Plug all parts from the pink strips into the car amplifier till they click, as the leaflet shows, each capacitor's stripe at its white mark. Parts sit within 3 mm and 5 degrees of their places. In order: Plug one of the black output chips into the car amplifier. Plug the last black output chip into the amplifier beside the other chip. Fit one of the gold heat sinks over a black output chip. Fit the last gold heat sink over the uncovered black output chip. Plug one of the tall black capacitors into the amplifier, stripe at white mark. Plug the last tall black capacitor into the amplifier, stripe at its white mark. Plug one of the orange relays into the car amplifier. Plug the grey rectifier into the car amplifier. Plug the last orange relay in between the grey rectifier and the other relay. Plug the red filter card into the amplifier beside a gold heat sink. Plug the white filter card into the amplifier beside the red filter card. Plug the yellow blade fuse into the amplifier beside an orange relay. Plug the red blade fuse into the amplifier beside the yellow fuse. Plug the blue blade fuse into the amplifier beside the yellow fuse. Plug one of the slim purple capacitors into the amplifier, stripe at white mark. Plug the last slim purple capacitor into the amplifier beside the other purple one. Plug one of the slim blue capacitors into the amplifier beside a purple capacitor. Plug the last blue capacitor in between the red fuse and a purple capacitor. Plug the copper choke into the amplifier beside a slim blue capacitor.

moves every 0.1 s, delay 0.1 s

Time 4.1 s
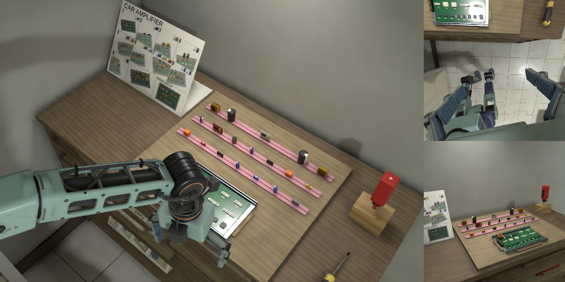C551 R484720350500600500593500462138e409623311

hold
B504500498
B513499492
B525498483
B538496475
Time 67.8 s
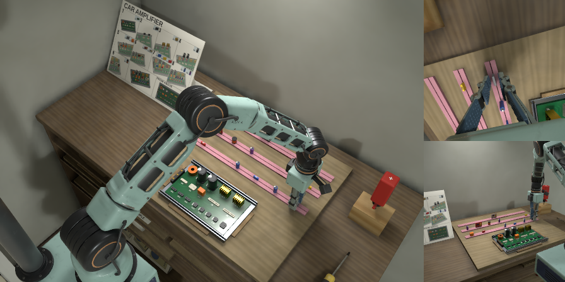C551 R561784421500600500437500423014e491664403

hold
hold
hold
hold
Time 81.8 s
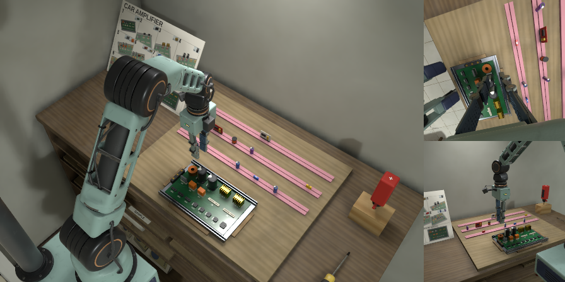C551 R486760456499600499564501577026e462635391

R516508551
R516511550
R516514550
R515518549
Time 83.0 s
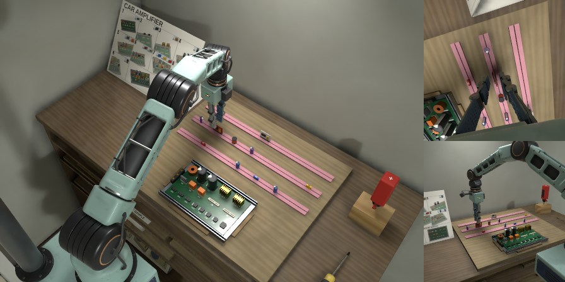C551 R499774498499600499564501577026e473670422

hold
R500505500
R500510500
R500513500
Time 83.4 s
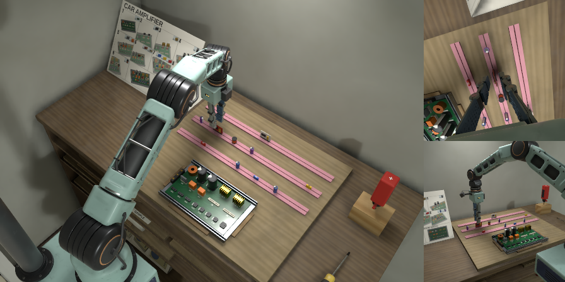C551 R499775498500600500564500577026e473670422

R500513500
R500511500
R500507500
hold
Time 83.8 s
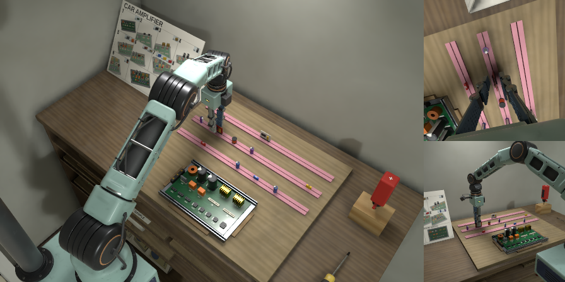C551 R499780498500600499564501577026e474673423

R500501500
R500500500500500500474
R500500500
hold
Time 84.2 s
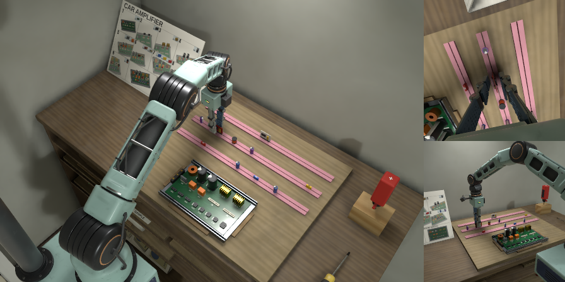C551 R499781498500600500564500577025e474673423

hold
hold
hold
hold
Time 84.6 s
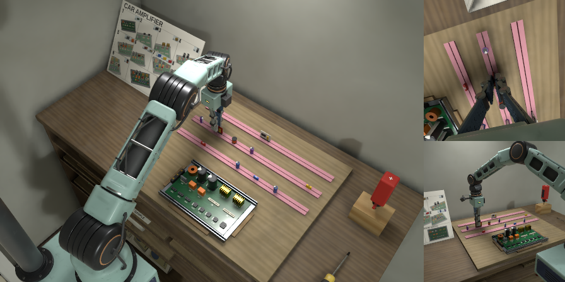C551 R499781498500600500564501577007e474673423

R500496500
R500491498
R500483490
R499478479
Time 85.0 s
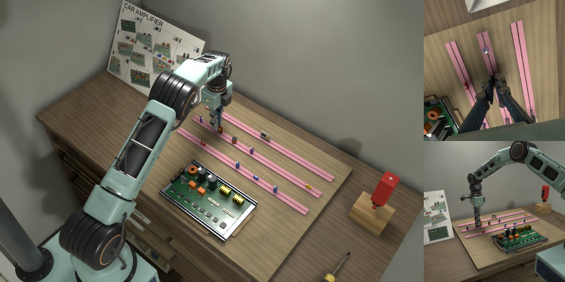C551 R499779498500600500564500577006e474671422

R498476465
R498477454
R498479449
R497482447
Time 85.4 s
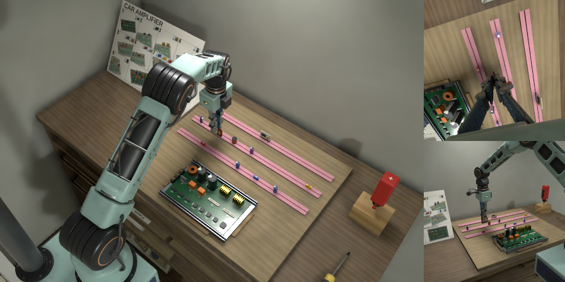C551 R498768481500600501563499577006e472651407

R497486447
R498488447
R498490446
R497492445
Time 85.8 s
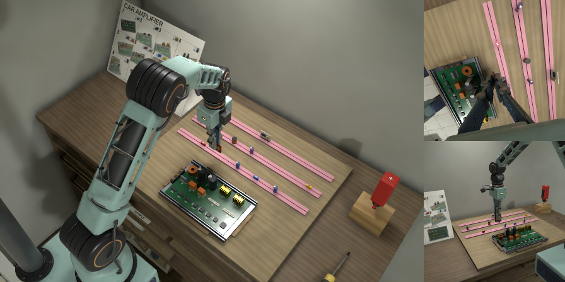C551 R497762460500600501563499577006e469640394

R497497446
R498502446
R498512448
R498522455
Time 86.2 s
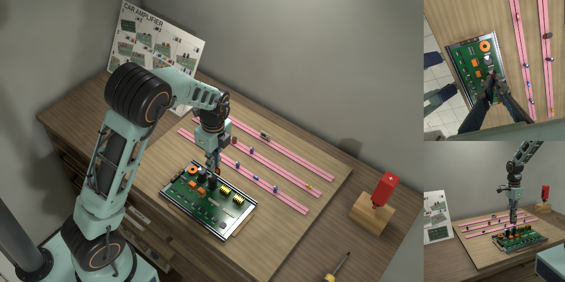C551 R496761436500600500563500577006e463631380

R499527473
R500528487
R500520496
R499511499
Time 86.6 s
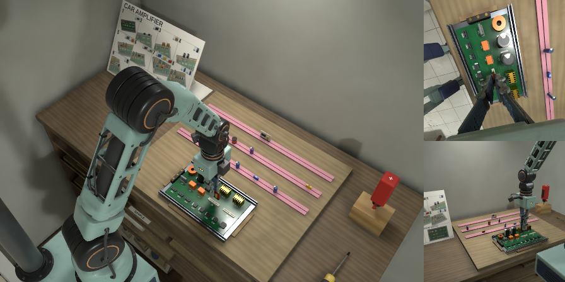C551 R496771423499600500563500577006e466631378

R500504500
hold
hold
hold
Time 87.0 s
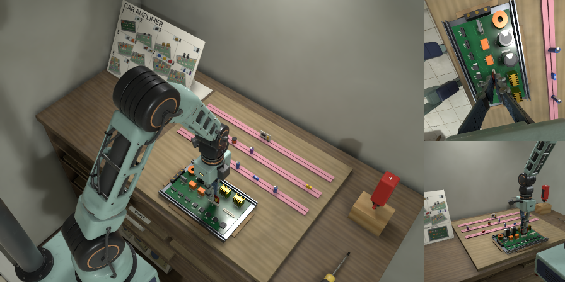C551 R495775422500600500563500577006e468633380

R500501501
R500502501
R500504500
R500505500
R500505500501500500500
